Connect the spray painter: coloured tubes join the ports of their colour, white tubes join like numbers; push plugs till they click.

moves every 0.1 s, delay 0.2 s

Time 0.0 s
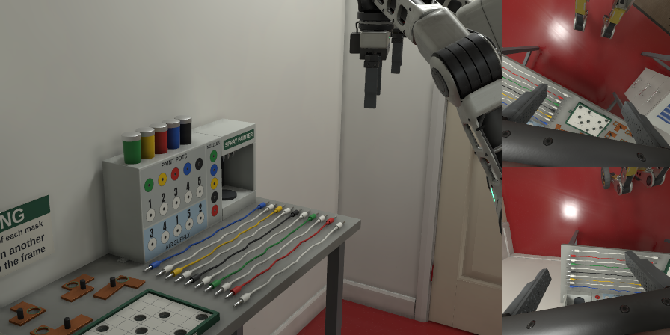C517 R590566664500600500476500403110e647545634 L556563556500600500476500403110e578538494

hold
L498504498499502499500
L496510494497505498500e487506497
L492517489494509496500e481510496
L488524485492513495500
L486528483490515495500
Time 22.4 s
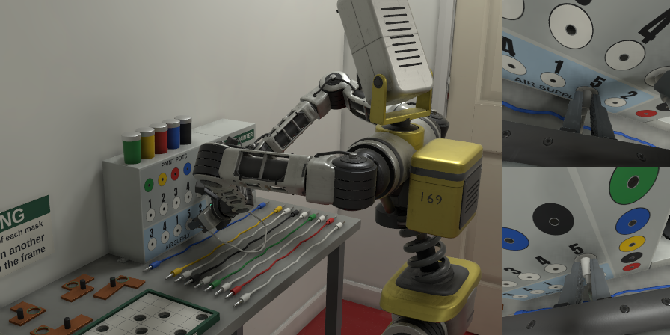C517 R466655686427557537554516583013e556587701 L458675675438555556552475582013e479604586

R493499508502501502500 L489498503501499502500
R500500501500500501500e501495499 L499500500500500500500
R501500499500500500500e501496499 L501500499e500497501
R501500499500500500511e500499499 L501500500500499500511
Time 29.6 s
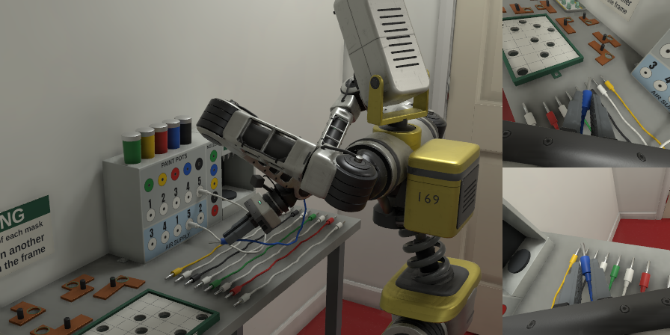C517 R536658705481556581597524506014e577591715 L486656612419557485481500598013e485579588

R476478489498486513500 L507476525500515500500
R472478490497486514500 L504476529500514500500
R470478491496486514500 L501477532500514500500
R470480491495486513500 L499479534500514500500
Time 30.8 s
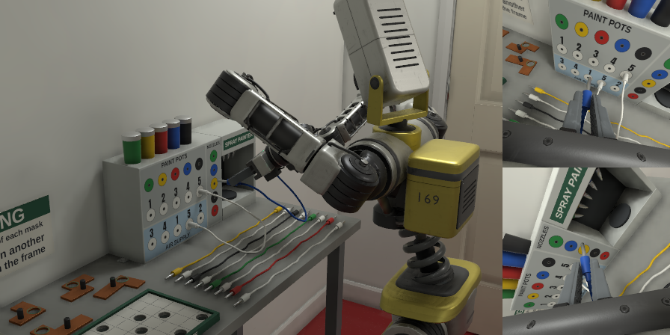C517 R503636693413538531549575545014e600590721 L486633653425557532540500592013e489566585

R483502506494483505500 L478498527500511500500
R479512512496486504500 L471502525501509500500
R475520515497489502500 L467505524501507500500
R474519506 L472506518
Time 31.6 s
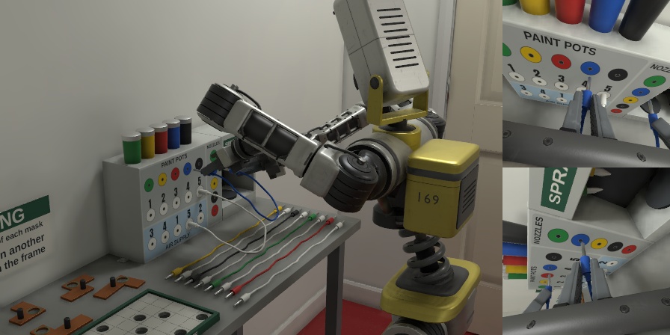C517 R486644696406533505531582548013e598599722 L468635669431557544554500584013e485573583

hold
hold
hold
R499500501500499500500 L498500501
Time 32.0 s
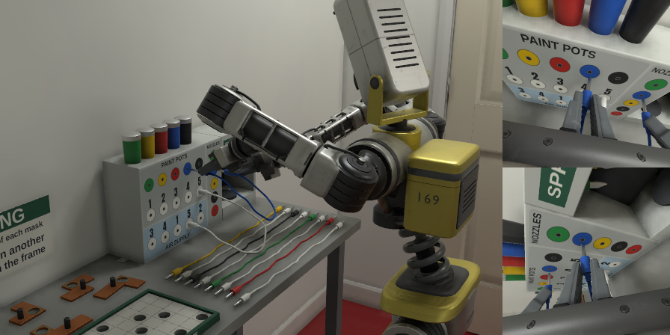C517 R484644695406533505531582548013e596599721 L467635669431557544554500584013e485573583

R497500502 L495500503
R495500503 L493500504
R493500504e494497499 L492500505
R490500507e493496499 L490500506
R488500508 L488500507
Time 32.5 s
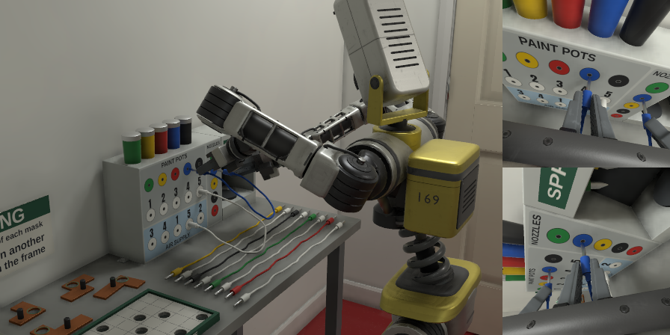C517 R482644696406533504531582549013e595598721 L465635671431557544554500584013e484574583

R488499511500501501500 L487499508500500501500
R489499512501503501500 L485498507500499502500
R486499516 L480498508501498503500
R486499518502504501500 L480498507501498503500
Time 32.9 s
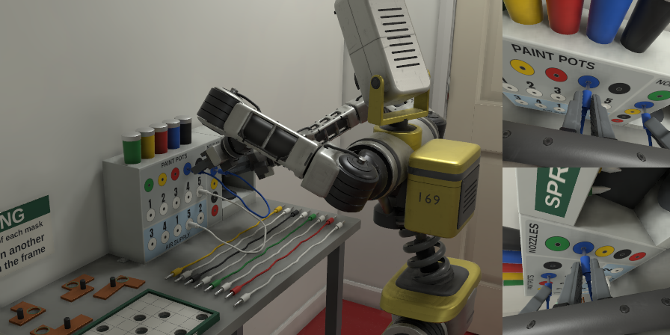C517 R479644698406533503531582548013e592598721 L462635673431558544554501584013e485575585

R485499519 L478498508502498504500
R483499520502505502500 L476498509
R481499522 L474498510e502501505
R480500523 L472498511502498504500
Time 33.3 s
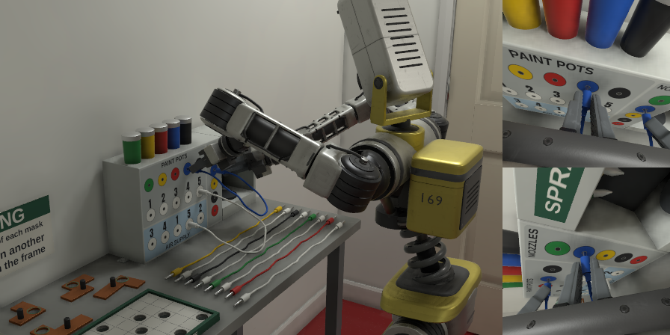C517 R478644699406534503531581549014e591598720 L461634674430557543553501585013e485576586

R481500522502506502500
hold
R485500520 L476499508
hold
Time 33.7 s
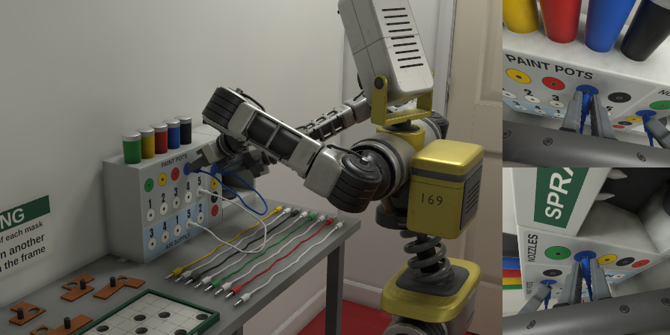C517 R476644700406534503531581549013e589598720 L459634674430558542553502585013e485575587

R488500517501505502500 L478499508
R494500509501503501500 L489499503501499502500
R501500501500500500500 L500500499500500500500
R502500499 L503500498
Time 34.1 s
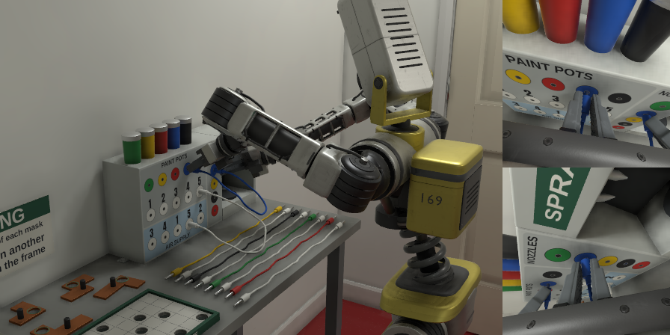C517 R476644701406533503531582549013e590598720 L459634675430557543553502585013e485575586

R502500499500500500510 L502500499500500500510
R502500499500500500506 L502500499500500500506
hold
hold
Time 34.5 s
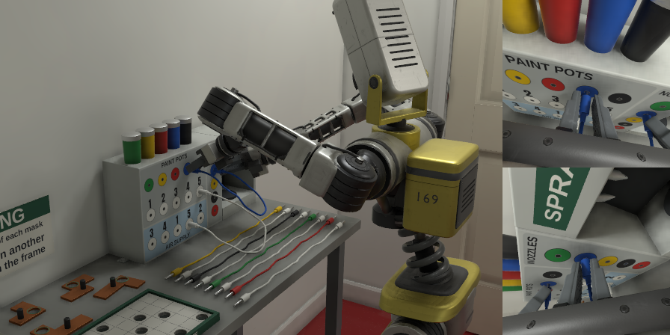C517 R476644700406533503531582549023e591598721 L459634675430557543553502585023e485574586

R501500499 L502500499
R508502492500501500500 L512503492501500499500
R514503486 L520506486502501499500
R511502489500501501500 L516504489
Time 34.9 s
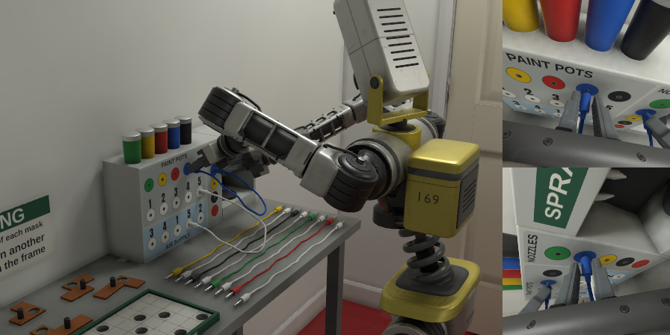C517 R477644700406533503531582549019e592598721 L460635674430557543553502585019e485574585

L506502496
R500501500
hold
R500500499500500500481 L500500500500500500481
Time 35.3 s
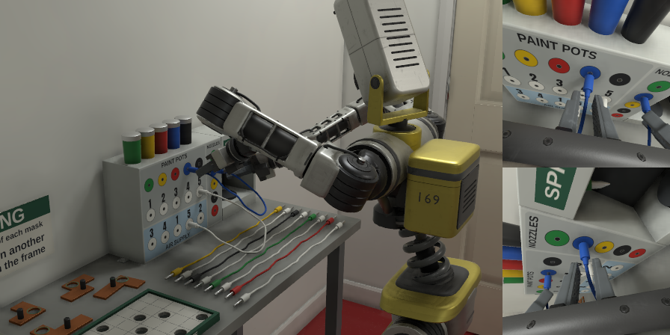C517 R480645696406533504531582549019e593599721 L466636670431557545554500584019e484574583

hold
hold
hold
R498501502 L497500501
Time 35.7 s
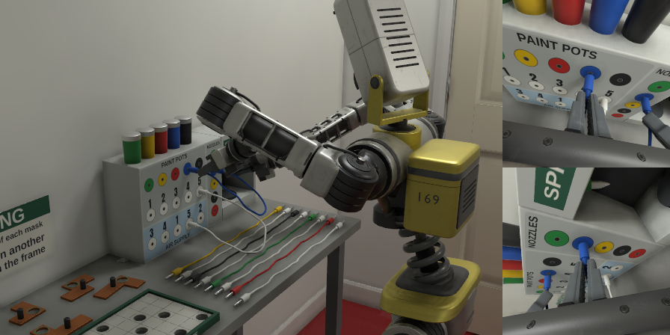C517 R480645696406532504530582549006e593599721 L466636670431557544554500584006e484574583

R495501507500501500500 L492499503500500501500
R491501511500502500500 L486499506500499502500
R487501515501503500500 L478498510500498503500
R484500518501504501500 L473498512501498504500
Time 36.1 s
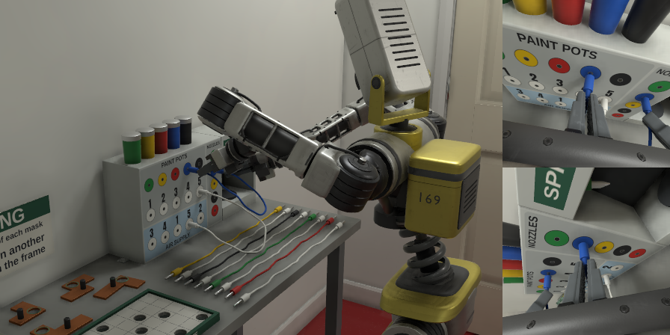C517 R480645696406533504531582548006e593600721 L466636670431558543554501584006e485574584

R483500521501505501500 L471498512
R482500521 L471498511
R483501521 L474498510502498504500
R484501520502505502500
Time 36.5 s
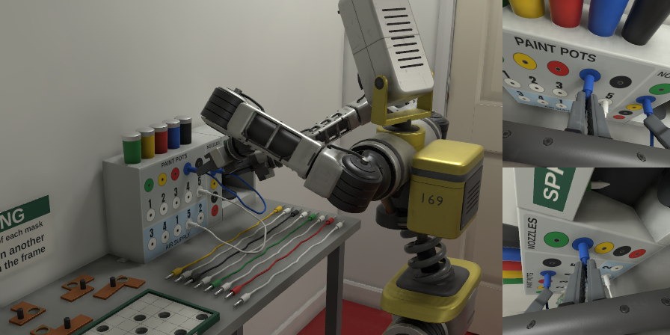C517 R480645697406533504531582548006e592599720 L464636671430557543554502584006e485575585

hold
hold
L477498508
R489500515501504501500e496496499 L484499506502499502500
R497500505500501500500 L495500502501500501500e502495499
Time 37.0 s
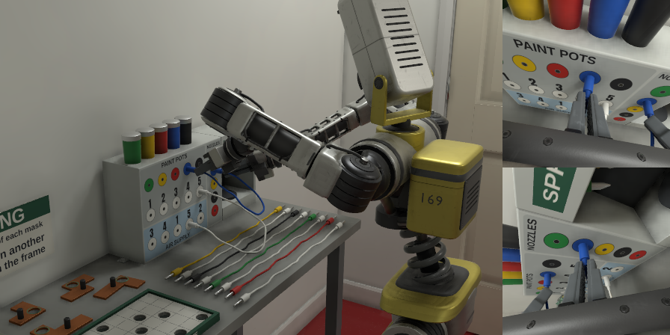C517 R479645697406533504531582549006e592600721 L464636672430557542553502585006e485575586

R501500500500500500500 L501500499500500500500e502494499
R501500499 L501500499
R501500500500500501519 L501500499500500500518
hold
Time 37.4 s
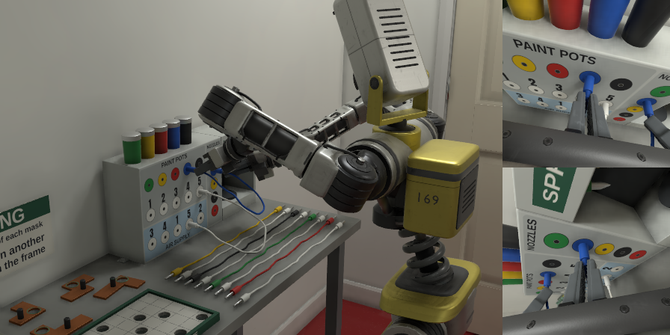C517 R479645697406533504531582549005e592598721 L464636672430557543553502585006e485574585

R501500500500500500500
hold
R504498499 L503498498
R512495498500501500500 L509493494500499500500
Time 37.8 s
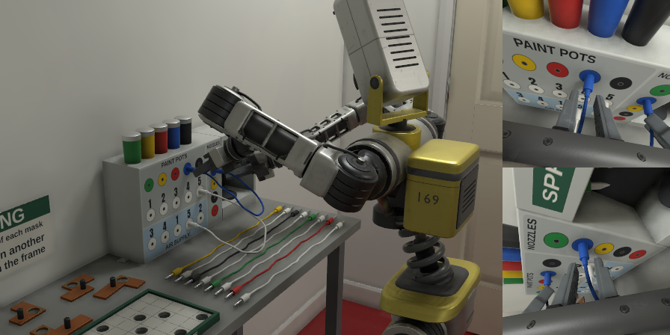C517 R480645697406533503530582549024e593599721 L464636671430557543553502585024e485574585

R523491495500503500500 L517488489500497500500
R531488492501505499500 L523484484500495500500
R537489491502508498500 L525486478500492500500
R541493493504512497500 L524491472500487500500
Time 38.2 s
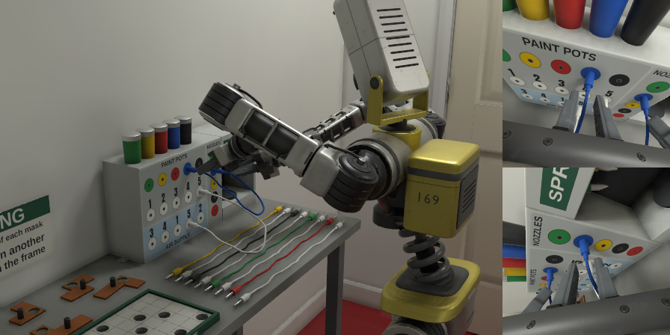C517 R487642695406533506532582548024e600596722 L469632668429557541551502586024e487570584

R541499497506515495500 L519500469500484500500
R535506502508517493500 L513507470500483500500
R529510505508517492500 L507514472500483500500e505501510
R526512507507516491500e481495498 L502518473500483500500
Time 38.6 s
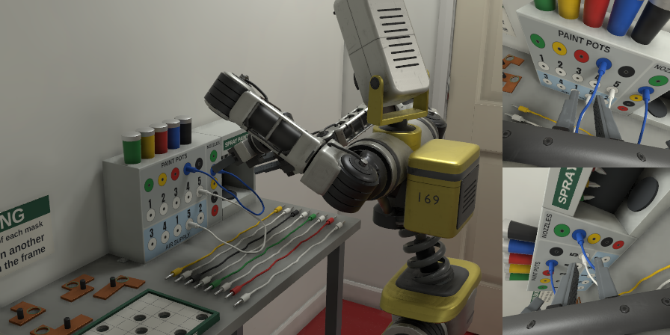C517 R504640693411537525545577546024e605595722 L478630656422557527534502594024e489567585

R525513510506516491500 L500519474500483500500
R523512510506516490500 L500519474500484499500
R522513510506517489500 L499520474500484499500
R521512510506517489500 L498520474500484500500
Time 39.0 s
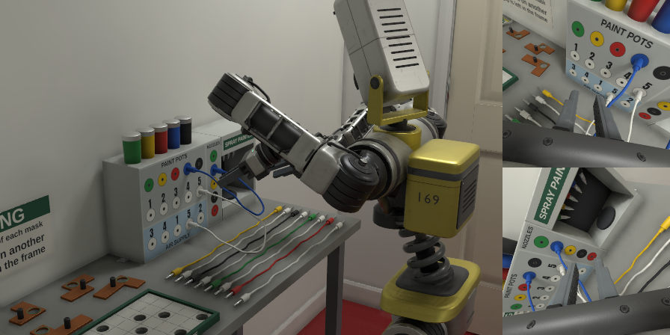C517 R515645696425544549564565540024e597594721 L479637645418557507510501600024e490570589

R520511511505516490500 L497519476500483500500
R519511512504516490500 L496518477500483500500
R518512512503516489495 L495519477500484500496
R516513512502516488500 L494519478500484500500
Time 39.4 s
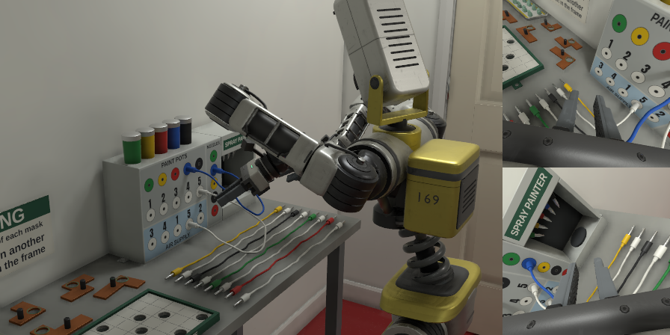C517 R524650701446549568581551528024e588595719 L479645634419557488485501599024e488576591

R514514512501516488500 L493519479500484500500
R513514513501516489500 L493518481500484500500
R512515513501516489500e485505495 L492519482500484500500
R510515514500516489500 L490519483501484500500
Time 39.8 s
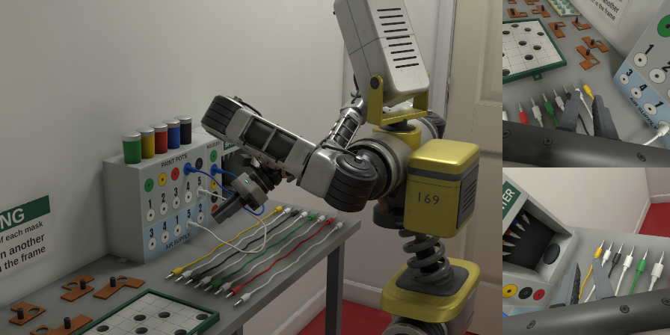C517 R531655706473554580593536508019e581598718 L476653625424557469463501593020e485583591

R507516514499516489500e487505495 L489518485501485500500
R505517514498517489500e484501493 L488518487500485500500e496514499
R502517515498517490500e484502493 L487518489500484500500e498514502
R499517516498517491500 L485518492500484500500
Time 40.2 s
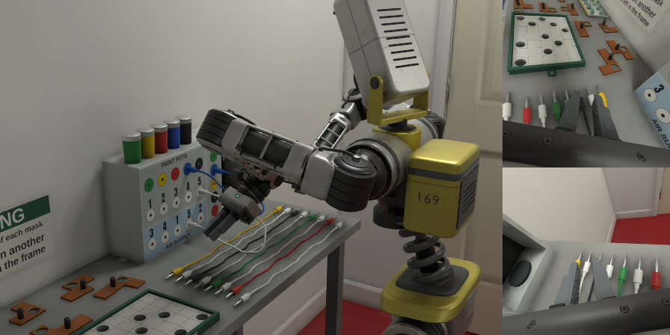C517 R535662712501556583597520485019e575599715 L472661618433557453442500582020e483589590

R494518516497517492500 L484519497500484500500
R486518517496517493500 L481519503500485500500
R479517518497516494500 L478517509500486500500
R474514518498514496500 L474515514500488500500
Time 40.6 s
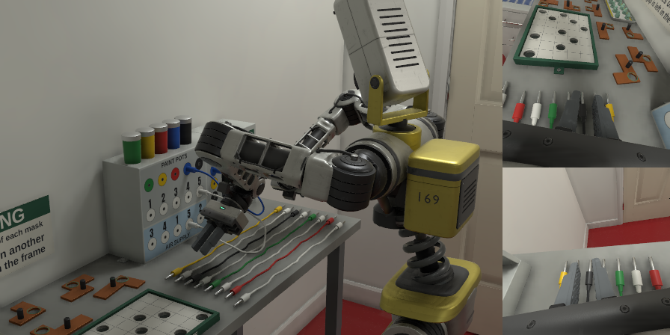C517 R533670719530557576591506460019e568604712 L465669615446557438424500565020e483598592

R474510517499509498500 L476511516500492500500
R479506513500505500500 L481507513
R487503508 L489503509
R494501504 L495500504501500501500
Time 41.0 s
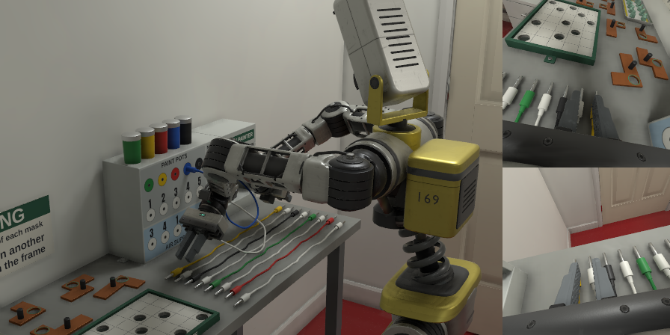C517 R523675726546557568583499444019e558610704 L455675621457557430415501553020e487607598

hold
L499500500500500500500
hold
hold
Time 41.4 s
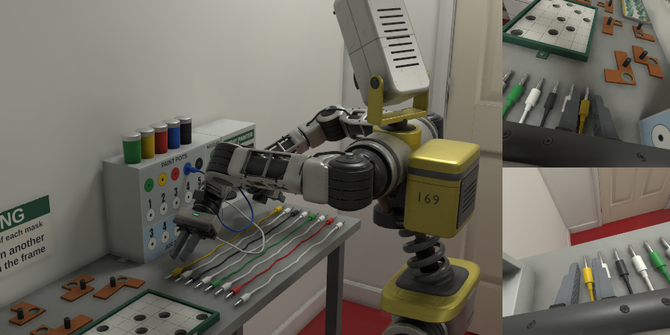C517 R520676727546557568583500443019e557611704 L453676622457557430415500553020e487608599

R500501500500499500500 L500501501
R499507501500497500500 L499508501500501500500
R497515502500495500500 L498515502
R497519501 L498519502500501500500
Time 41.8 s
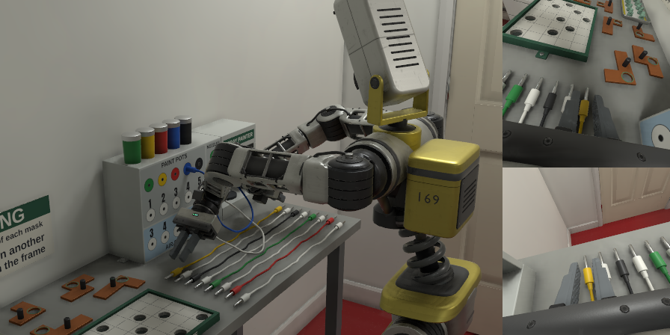C517 R520676727545557568583500444019e558611704 L453676622457557430415500553020e488609599

R499518500 L499518501
R500513500 L500513500
R500508500 L500507500
L500503500
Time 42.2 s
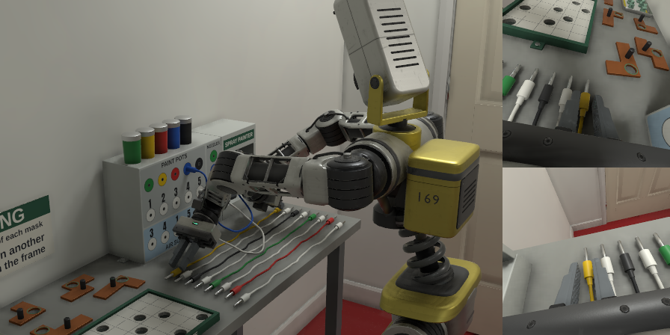C517 R520683728543557570585500448019e557615702 L452683623456557431416500554020e490614601

hold
hold
R500500500500500500481 L500500500500500500480
hold
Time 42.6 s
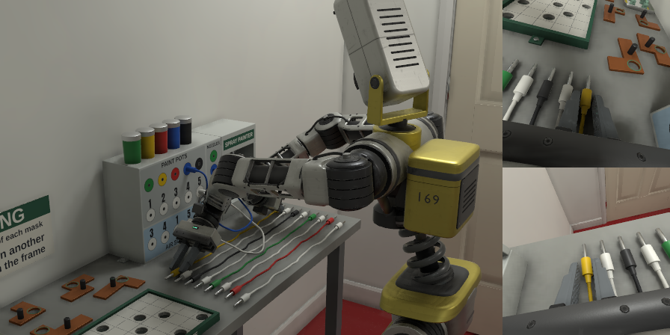C517 R520685728543557570585500448019e557616702 L453685623456557431416500554020e490615601

hold
hold
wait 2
R503489498500499500500e503489505 L503489498500501500500
R508478494e508480511 L508477494500502500500e490473492
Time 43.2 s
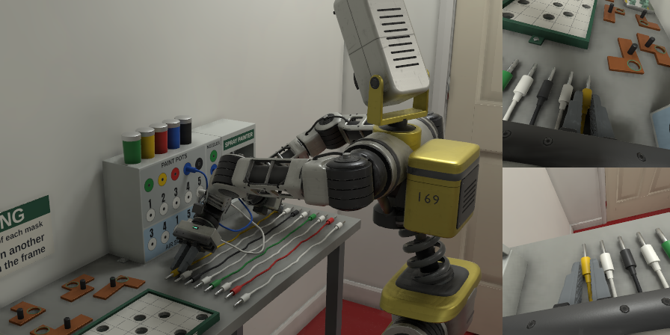C517 R520685728543557570585500448013e557616702 L453685623456557431416500554013e490615601

R517472488500497500500 L519471488500504500500e485463484
R526473482500495500500 L529472481500507500500
R531476477501492502500e523476518 L537475478500510500500
R532479475502491503500e519474513 L540478477500512500500e493483489
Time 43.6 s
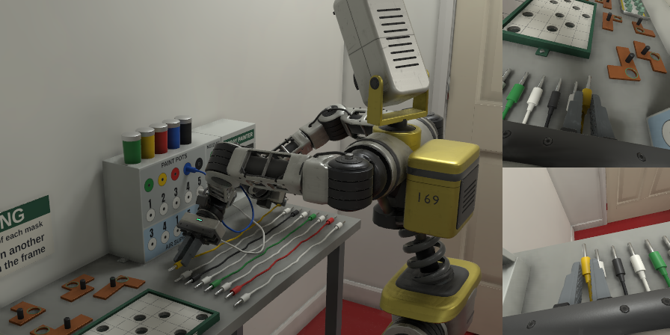C517 R525676724540557572587501451013e562607708 L458676619452557434419500558012e484602595

R529482475502489505500e517478510 L539480479500515500500e496476488
R525484476503486506500 L536480483500517500500e502470495
R517485478503485508500 L530480488500517500500e508467502
R509487481502485510500 L524482493499517499500e508474502
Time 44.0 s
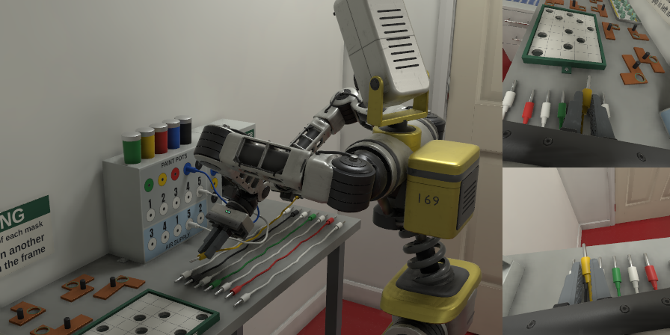C517 R537667714524558578594507466013e570598713 L474666610439557445432499574012e482590589

R501487485502486511500 L516482498499517499500e507478500
R495488487502486511500 L512483502500516500500e505482498
R490488488501485511500 L507482505500516500500
R486488489501485511500 L504480507499516500500
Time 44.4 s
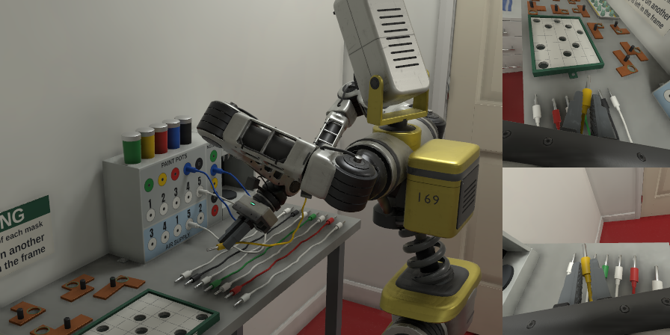C517 R540661705494556583596525490013e574594714 L484657608427557464455499589013e485580589

R482487491500486511500 L500479509500516500500
R479488492499486511500e509495503 L497479511500516500500
R477488492499485511500e512497505 L495480513500516500500
R476488492498485512500e512496503 L494481514500516500500
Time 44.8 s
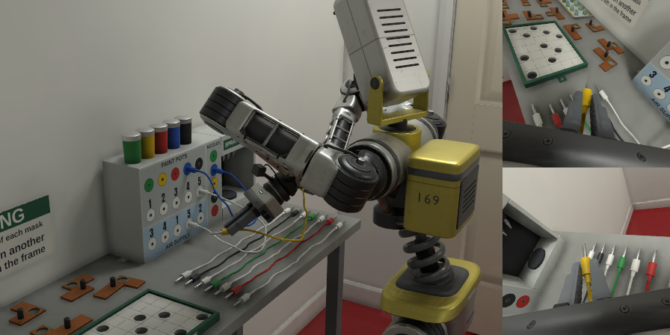C517 R533655701468553579591540510013e577591715 L484649612420558482478500598013e486572585

R475489492497485512500 L493482515500516500500
R474490492497485511500e518501507 L492483516500515500500
R475491492496485510500e522508508 L491484517500515500500e497492480
R476493493496485510500e525512509 L490486518500515500500e496496480
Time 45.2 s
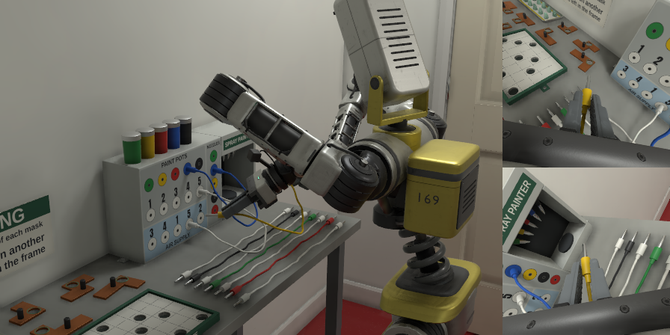C517 R523651698446549569580554525013e583590717 L482642617418558499499500600013e487565577

R476493493495485510500e526513508 L490488518500514500500
R477494493495485510500e526514507 L489490519500514501500
R478495493494484510500e526512505 L489491520501514501500
R479496494494484509500 L488493520500513500500
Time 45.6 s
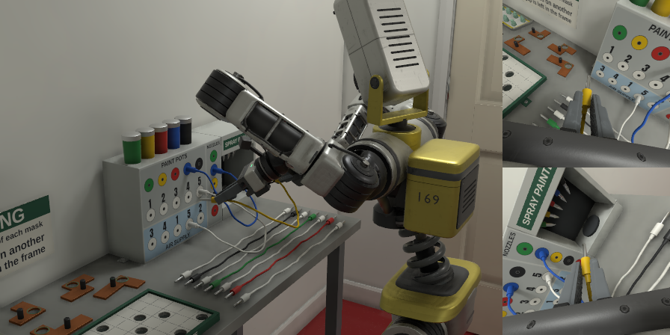C517 R513648695426543552565566537013e593595721 L478636625420558516520500598013e485563569

R480497495494484507500 L486494520500513500500
R480499498494483506500 L484495520500513500500
R480501502494483506500 L479496521500513500500
R481504508495483505500 L475498522500513500500
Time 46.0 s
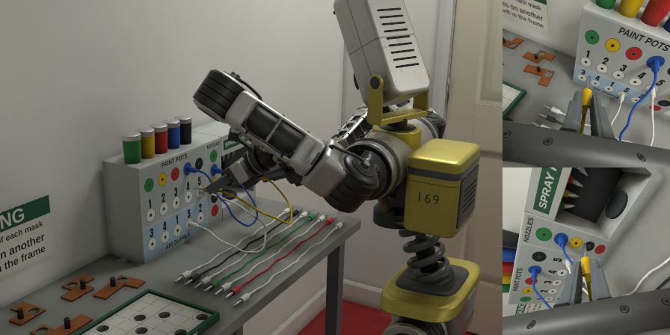C517 R503646692410536526544578545013e602598722 L471633634425557533541500591013e484563562

R478512513497486502500 L470502522500510499500
R474519515498491501500 L468505521501506499500
R472518506 L474506517501503500500
R475512495499499500500 L483505510e496509504
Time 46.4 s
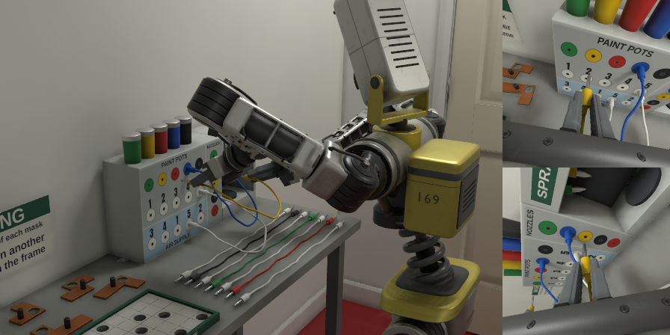C517 R495650696406533507532581548013e604602722 L461633643431558543553500585013e481567558

R481505491 L491502506e497508503
R487503494 L494501504
R493501498 L496500503
L499500501
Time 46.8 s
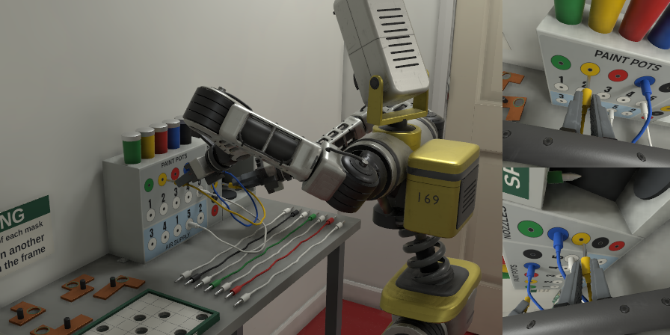C517 R485654695406533505531582548013e595604721 L454635647431557545554500584013e480570560

hold
hold
hold
hold
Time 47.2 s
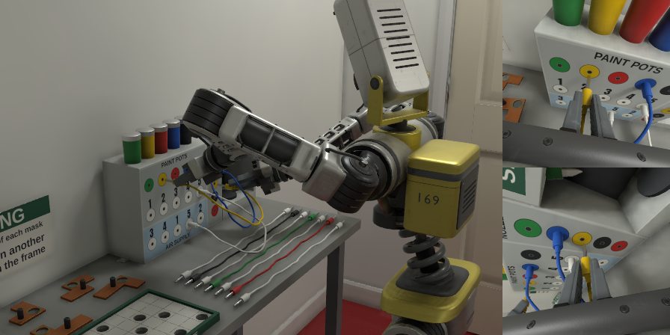C517 R484654695406533505531582548013e594605721 L453635647431557545554500584013e480570560

R498499501 L499500501
R495499503 L497500503
R493500504e494497499 L494500504
R492500504 L492500505
R490500506 L490501506
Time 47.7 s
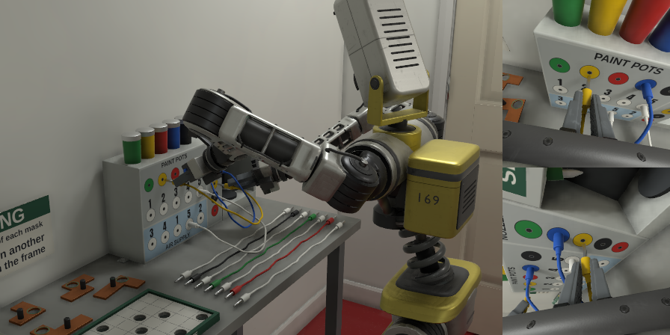C517 R483654696406533505531582548013e593604721 L452635648431557545554500584013e480570560

R489501508 L488501507
R489500511501501501500 L487499507500499501500
R489500513501503501500 L485497508
R486499516501504501500 L481497509501498503500
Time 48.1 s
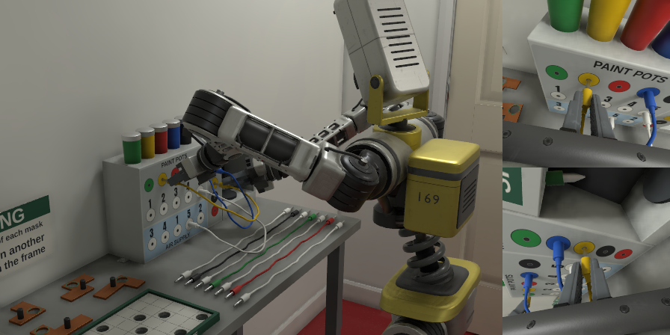C517 R479654698406533504531582548013e590604720 L449635650431558544554500584013e479571562

R488499516501504501500 L481498508e497509504
R486499518 L479497509e495513502
R484499519502504502500 L477498510502499503500e495512500
R483499520 L475498511
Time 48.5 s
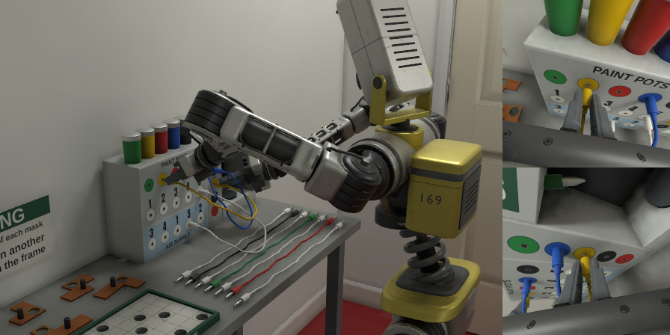C517 R477654699406533504531582548013e588605720 L447635651431558543553501585013e479574563

R484499519501505502500 L475498511502498504500
R487499518 L477498509
hold
R487499518502505502500
